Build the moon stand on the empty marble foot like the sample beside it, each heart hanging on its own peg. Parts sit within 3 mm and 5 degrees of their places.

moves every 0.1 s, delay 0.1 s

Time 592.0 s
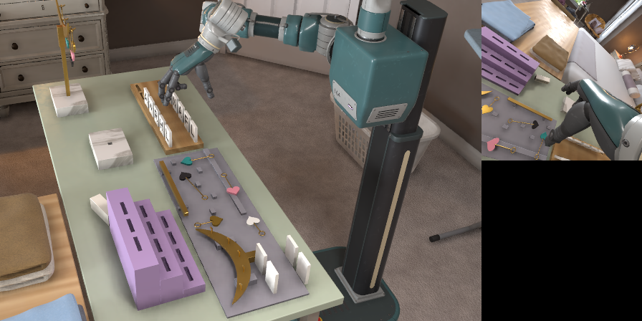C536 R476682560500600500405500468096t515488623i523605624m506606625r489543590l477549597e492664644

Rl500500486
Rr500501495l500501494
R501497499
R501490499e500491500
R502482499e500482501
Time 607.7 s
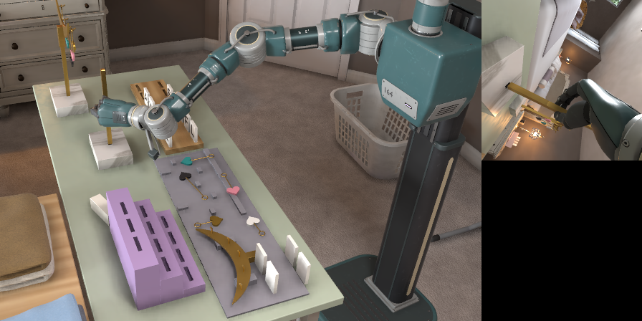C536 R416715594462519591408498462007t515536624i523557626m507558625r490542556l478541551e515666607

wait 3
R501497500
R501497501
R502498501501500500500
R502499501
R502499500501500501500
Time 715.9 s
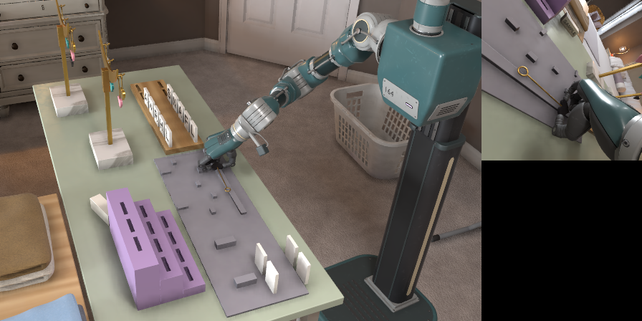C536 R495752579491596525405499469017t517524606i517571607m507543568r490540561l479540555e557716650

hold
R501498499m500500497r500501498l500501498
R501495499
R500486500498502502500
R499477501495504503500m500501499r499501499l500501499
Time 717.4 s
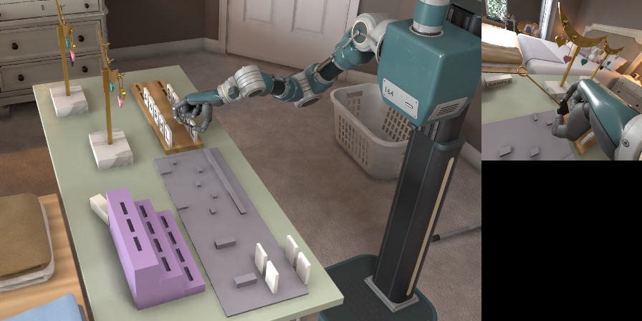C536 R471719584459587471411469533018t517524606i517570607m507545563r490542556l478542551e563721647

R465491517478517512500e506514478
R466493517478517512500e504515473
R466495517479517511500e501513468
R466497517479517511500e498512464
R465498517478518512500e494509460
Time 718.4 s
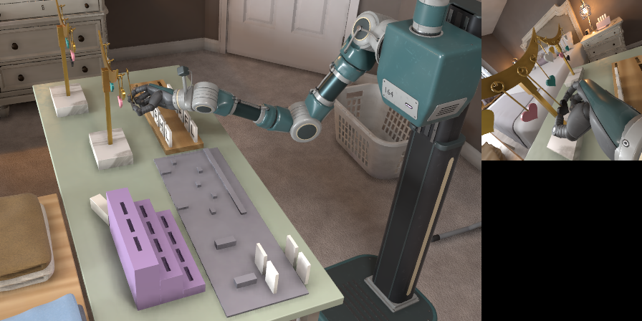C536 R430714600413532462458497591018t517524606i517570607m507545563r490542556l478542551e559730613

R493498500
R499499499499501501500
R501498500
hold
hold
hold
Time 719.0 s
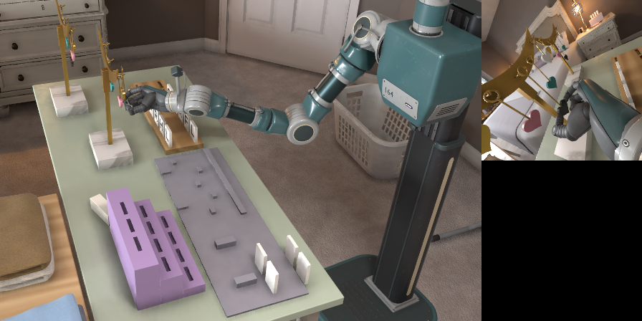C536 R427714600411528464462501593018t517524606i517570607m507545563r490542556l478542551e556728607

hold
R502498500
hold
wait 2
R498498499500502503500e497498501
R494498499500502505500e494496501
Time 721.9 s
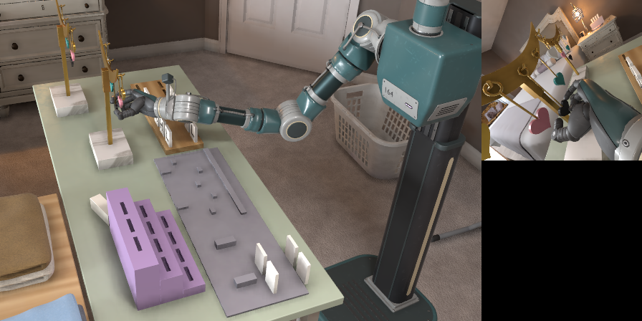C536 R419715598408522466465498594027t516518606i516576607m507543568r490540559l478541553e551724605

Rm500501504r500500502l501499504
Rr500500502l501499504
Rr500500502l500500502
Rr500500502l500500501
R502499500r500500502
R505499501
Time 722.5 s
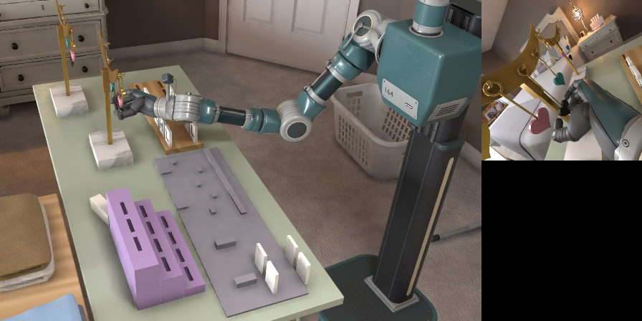C536 R419715598408522466465498594027t516518606i516576608m507544574r490540564l479539559e551724605

R509499502
R514499504
R518497504500500501500t500502500i500497500
R520493499498500505500t501508500i501492500e514508508
R518488491496501509500t501512500i501488500e512507508
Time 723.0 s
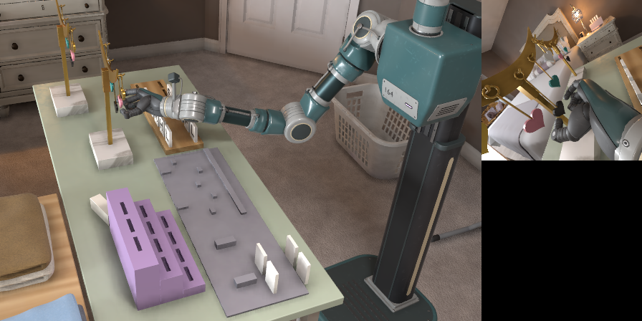C536 R424714599408521466465497594027t516518606i516576608m507544574r490540566l479539559e555727607

R515483482494501514500t501510500i500495500e508504504
R511480476493500516500t501506500i501495500e505503494
R506484478495500513500t500494499i500499499e501501488
R502489485497500508500t500494500i500498500
R501494493t500499500i500499500
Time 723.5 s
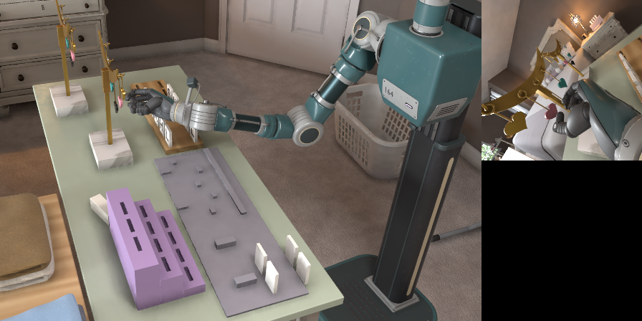C536 R430706591406498466466500594011t517529606i518565607m507544574r490540566l479539559e559730607

hold
Rt500504500
R501499500t500501499i500498499
Rt500502500i500499500
R498498499500500501500t500502499i500498499
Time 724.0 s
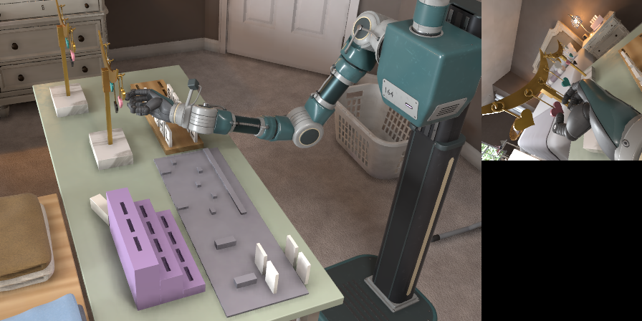C536 R430704589406495466466500594010t517528606i518563607m507544574r490540566l479539559e559729605

R496497499t501505499i501496499m500500497r500501498l500500498
R496498498t500501500i500501500m499500500r500500501l500500501
R496499498r500500501l500500501
R494498497i499502501m500500502l500500501
R491498496
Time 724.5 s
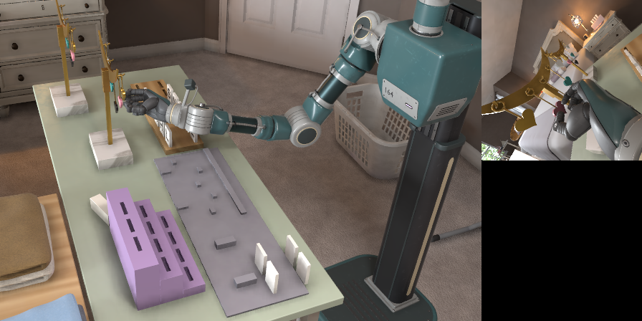C536 R428704588406494466466500594008t517531606i518563607m506544574r490540566l479539560e557728604

R492499496
R495499497
R500499499
R505499501
R512500503
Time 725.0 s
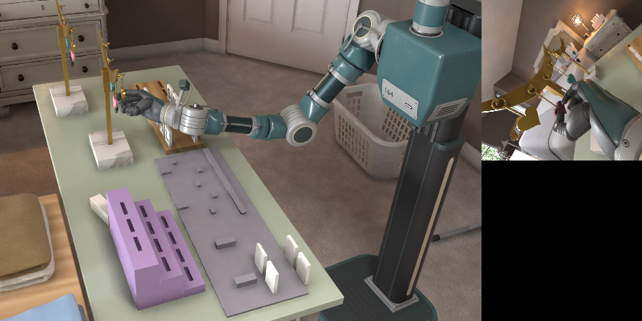C536 R424704587406494466466500594008t517530606i518563608m506544574r490540566l479539560e554726603

R517500505
R515499505
R510499503500501501500
hold
hold
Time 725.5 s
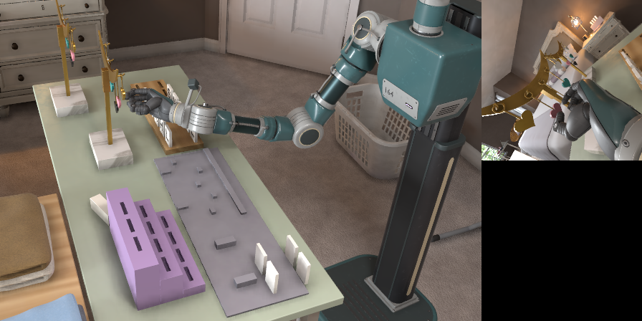C536 R430704589406493466466500594008t517530606i518563608m506544574r490540566l479539560e559729605

hold
R507496500
R513492498
R518485491
R519478483500499499500
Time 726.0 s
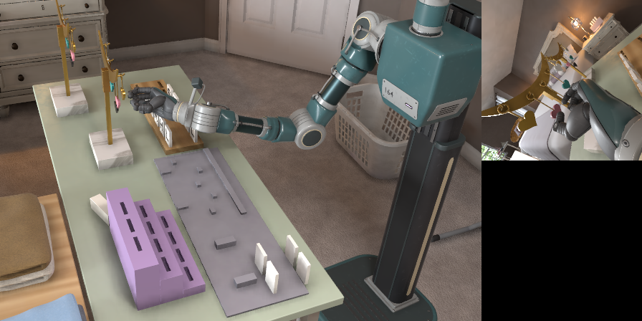C536 R434702589406493467466500594008t517530606i518563608m506544574r490540566l479539560e561730605

R510475478e495497495
R499476476e482491501
R493483482e481490500
R493491489e488492497
R497496494
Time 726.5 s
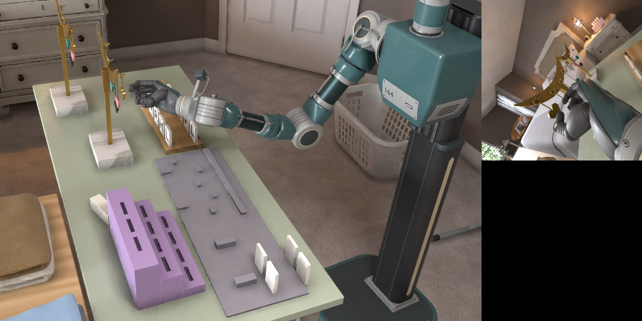C536 R435692579406494466466500594008t517530606i518563608m506544574r490540566l479539560e558728602

hold
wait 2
R501499500
hold
R498499499
R496499498501500501500
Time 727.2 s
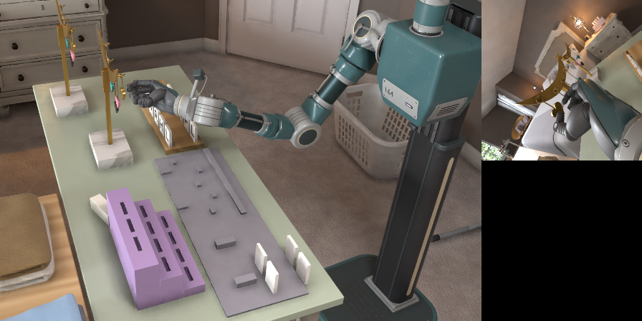C536 R434691578406494466466500594008t517530606i518563608m506544574r490540566l479539560e556727602

R495499498
R496499498
R495499497
R494498496
R494498497
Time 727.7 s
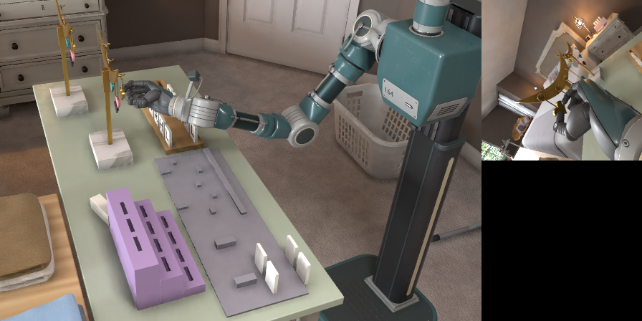C536 R431691577406494466466499594008t517530606i518563608m506544574r490540566l479539560e554726601

R497499498
hold
R504499501
R510499503
R514500504
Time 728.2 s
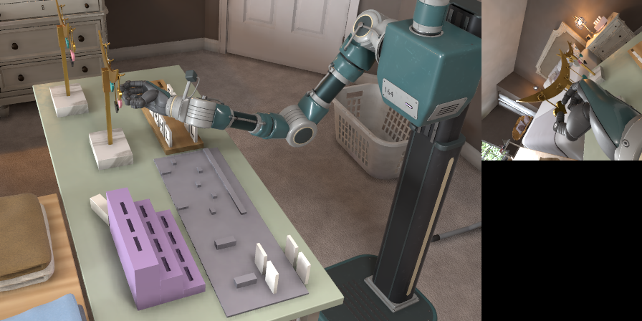C536 R430691576406494466466499594008t517530606i518563608m506544574r490540566l479539560e553725600

R513499504
R509499502
R505499501
hold
hold
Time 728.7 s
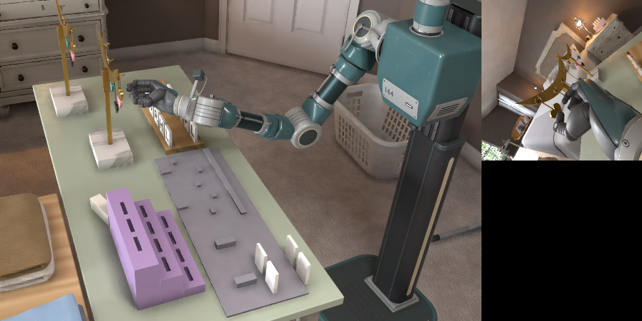C536 R434691578406494466466499594008t517530606i518563608m506544574r490540566l479539560e557728601

R503502503
R505506507
R504513514
R501518520e505504515
R495521520e501502515
R489521517e496499510
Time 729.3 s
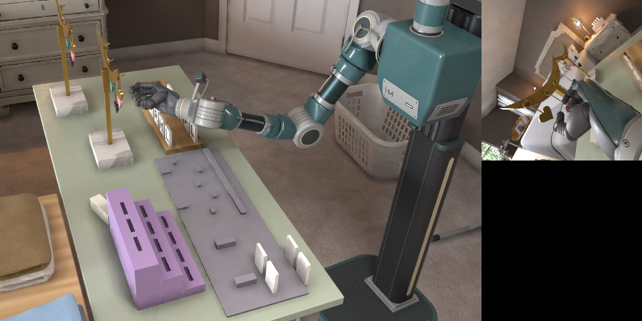C536 R435696584406494466466499594008t517530606i518563608m506544574r490540566l479539560e559729606

R489515510e494497505
R492508505499501499500e494496502
R497502502e495497500
R500500500500500500500e498499500
R501499500
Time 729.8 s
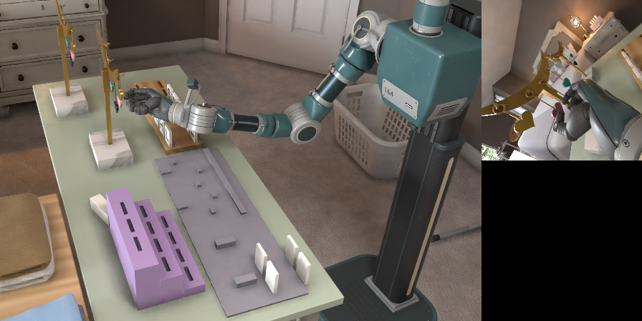C536 R430704589406494466466500594008t517530606i518563608m506544574r490540566l479539560e557728609

hold
hold
R499499498
R496499497
R496499497
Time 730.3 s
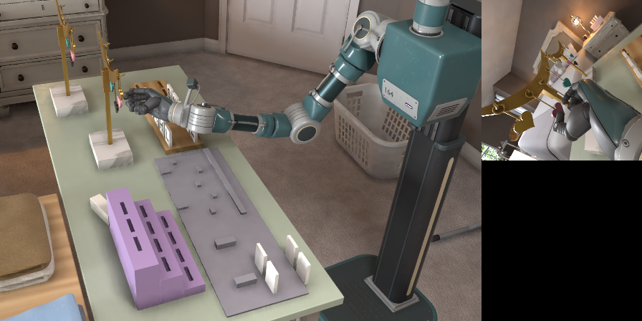C536 R429704589406494466466500594008t517530606i518563608m506544574r490540566l479539560e557728609

R496499497
R494499497
R492499496
R494498496
R497498497
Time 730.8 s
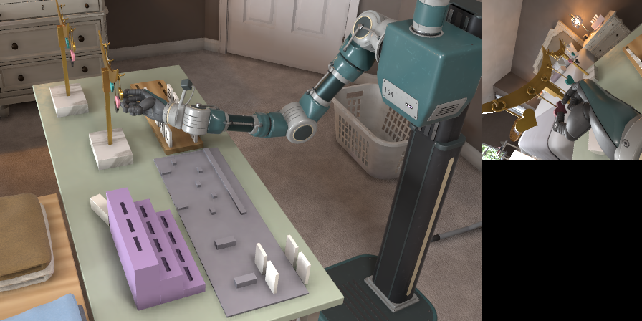C536 R425704587406494466466500594008t517530606i518563608m506544574r490540566l479539560e554726606

R500499499
R504500501
R510499503
R515499505
R514499504
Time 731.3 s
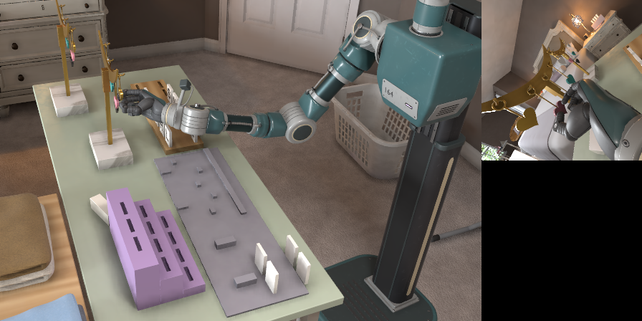C536 R426704587406494466466500594008t517530606i518563608m506544574r490540566l479539560e554727607

R510500503500501500500
hold
hold
hold
R505501504
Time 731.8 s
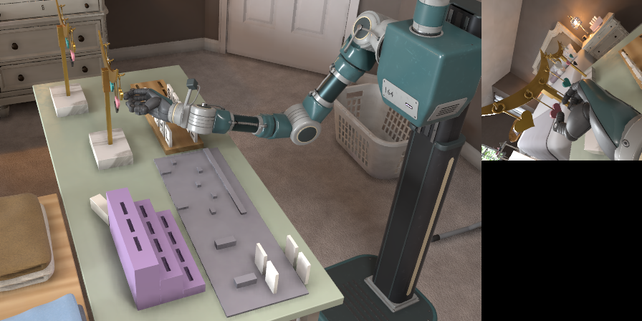C536 R430704589406494467467500594008t517530606i518563608m506544574r490540566l479539560e557729608

R508504509
R508511516
R504517522
R494520521
R486518517e490494510
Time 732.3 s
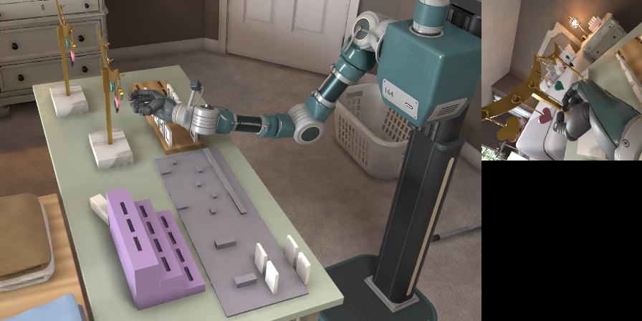C536 R432709595406494467467500594008t517530606i518563608m506544574r490540566l479539560e561730612

R485512508
R489506503500499500500
R495501500
hold
hold
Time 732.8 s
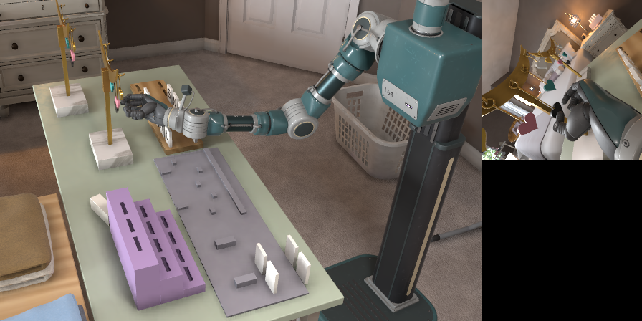C536 R425715600406494466466500594008t517530606i518563608m506544574r490540566l479539560e556728614

R499498498
R496498496500501501500e495497489
R495498496e495498486
R496499496e496498488
R495498498e495497483
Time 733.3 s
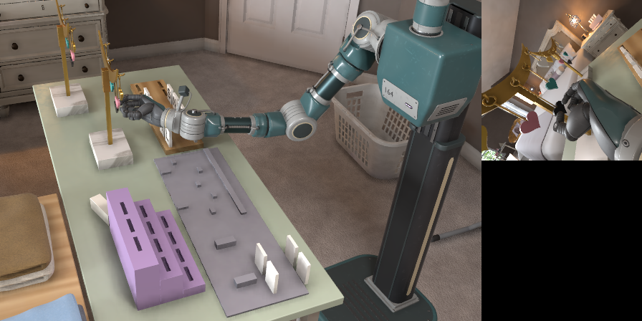C536 R423714599406493467467499594008t517530606i518563608m506544574r490540566l479539560e555727611

R493498496e494496475
R494499496e495496475
R497499497e497496480
R500499499e499498489
R504499500
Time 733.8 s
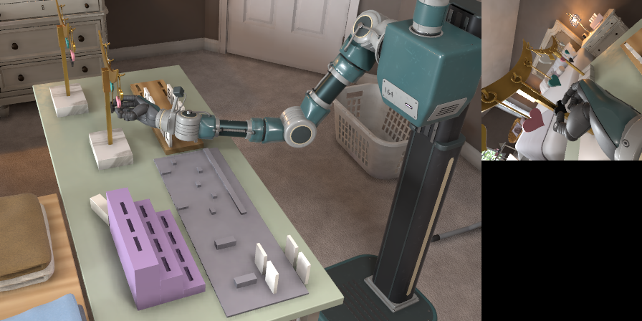C536 R419714598406494467467500594008t517530606i518563608m506544574r490540566l479539560e554726600

R510499503
R515499505
R514499504
R510499503
hold
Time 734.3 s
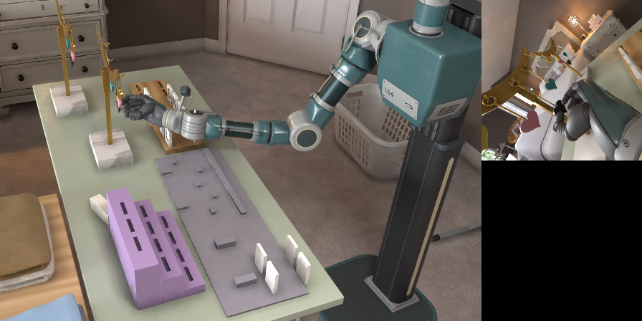C536 R424714599406494467467499594008t517530606i518563608m506544574r490540566l479539560e558728599

hold
hold
hold
R507499501
R514499504t500497500i500503500
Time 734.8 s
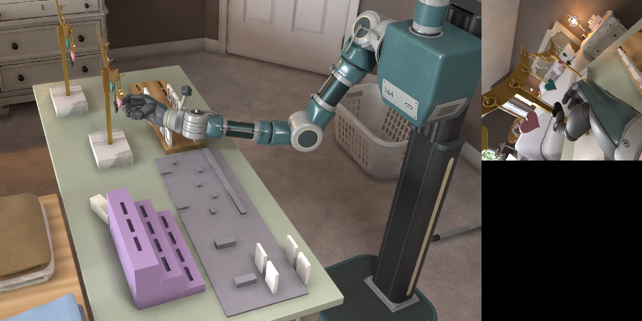C536 R425714600406493467467499594008t517530606i518563608m506544574r490540566l479539560e559729599

R527498509t499491500i499509500
R539497514t498487501i498513500
R549495518t498485507i498516507e542516517
R550493518t498485513i498517515e544514523
R540494514t499484515i499514515
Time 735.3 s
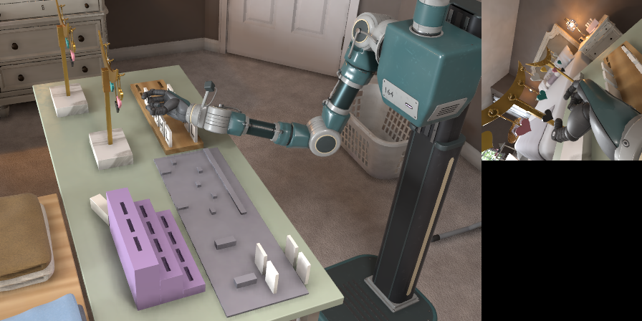C536 R443713607406494467467500594032t515515611i515580613m506544574r490540566l479539560e574735603

R527496509t503482511i500516509
R513497504t503484505i501515502
R505498501t501488500i501511499
Rt498493499
Rt498496499
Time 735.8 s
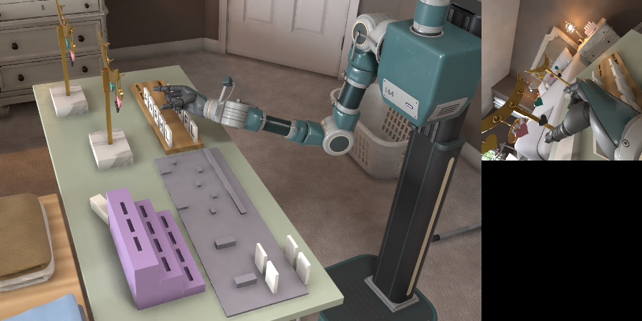C536 R453712611406494467467500594068t517491624i515605624m506544574r490540566l479539560e585738609

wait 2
R497500498501500499500t500505501i500495501
R491500496501500498500t500510501i500490501
R484500494501499496500t500514501i500488501
R477501491502499495500t500512498i500491499
R473501490502500494500t500511491i500491490e471492502
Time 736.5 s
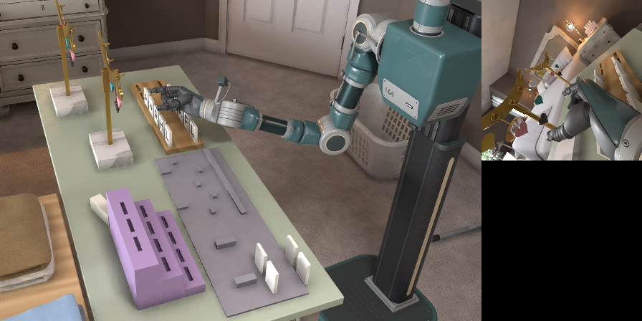C536 R449712609406497466466499594055t515498624i515594626m506544574r490540566l479539560e581737610

R472502489502500494500t500513483i500489484e469491503
R472501489502500494500t500510485i500490484e468489510
R473501490502500494500t500510490i501490491e469487510
R475500491502500495500t501511497i501490497e472487502
R478500491t501511499i501490499
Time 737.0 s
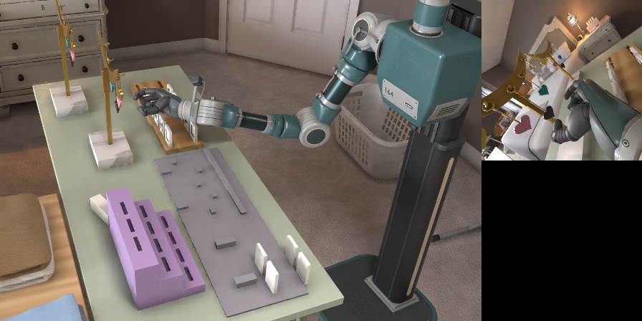C536 R433714603406508466466499594028t516517607i516576608m506544574r490540566l479539560e565732612

R484499492501500498500t501509500i500495500
R491498494t501506500i501495500
R497498497t501500500i500499500
R500499499t500495499i501495499m500500499r500500499l500500499
Rt500497500i500498500m499500500r499500500l501500500
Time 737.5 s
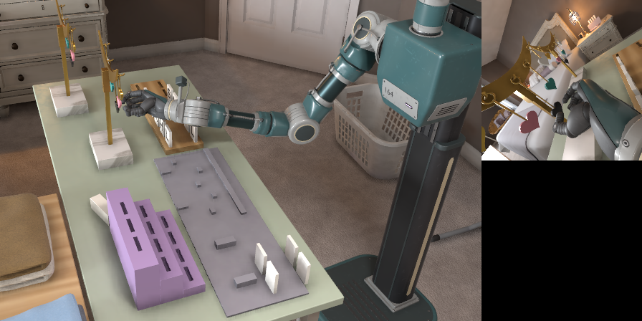C536 R425714600407512467466499594010t518529607i517566608m506544574r490540566l479539560e557728609

Rt500502500i499500500
Rt500504499i500498499m500500499r500500499l500500499
Rt500501500i500499500m500500501r501500500l499500500
Rt500501500l500501500
R499499499500500501500t500501501m500500501r500500501l501500501
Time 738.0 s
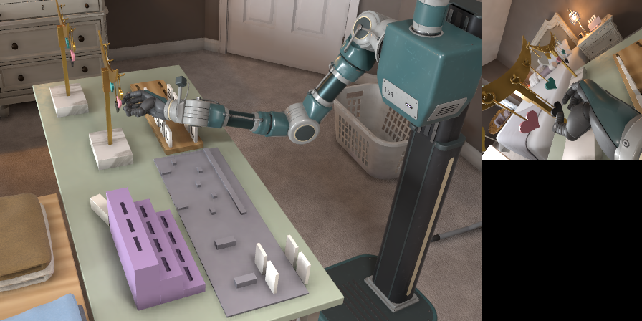C536 R425715600407512466466499594009t517529606i518563607m506544573r490540565l478539559e557728608

R496499498t500502499i500498499r499500500l501500500
R495499497t500501500i500500501
R496499497i500501500
R494498497i500501500
R491498496
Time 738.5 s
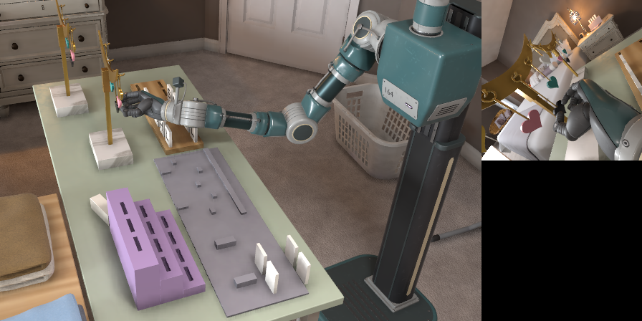C536 R423715599406511466466499594008t517530606i518564608m506543574r490540566l479539560e555727607

R492498496
R495499497
R500499499
R504498501
R512499504
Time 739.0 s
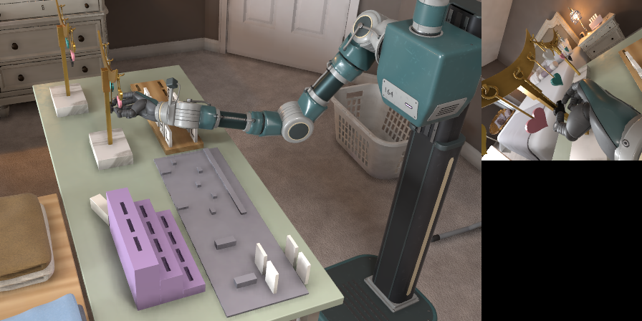C536 R419714598406511466466499594008t517530606i518564608m506543574r490540566l479539560e552725605

R517500506
R516500505e511507509
R512499504
R511499504
R513500504
